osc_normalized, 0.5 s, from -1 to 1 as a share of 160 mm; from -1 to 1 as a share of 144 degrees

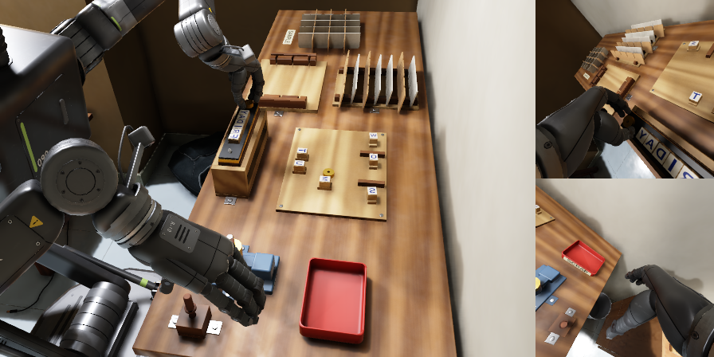R 504 -295 993, 0 0 -100, 100 0 0, 96, tips 15 -12 123, 21 106 124, 4 106 125, -13 107 122, -28 104 102. L 417 272 917, 0 -1 -100, -43 -90 0, 25, tips 15 -26 125, 24 -66 126, 7 -67 125, -10 -41 66, -21 -39 60. Base. Camera 668 -618 1480, -18 73 -66, 98 19 -6

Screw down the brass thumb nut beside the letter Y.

[-0.002, -0.005, 0.000, 0.000, 0.000, 0.000, -1.00, 0.000, 0.000, 0.000, 0.000, 0.000, 0.000, 0.000, 0.000, 0.000, 0.000, 0.000, 0.000, 0.000, 0.000, 0.000, -0.005, -0.004, -0.001, 0.001, 0.003, 0.278, 0.50, 0.000, 0.000, 0.000, 0.000, 0.000, 0.000, 0.000, 0.000, 0.000, 0.000, 0.000, 0.000, 0.000, 0.000, 0.000, 0.000, 0.000, 0.000]
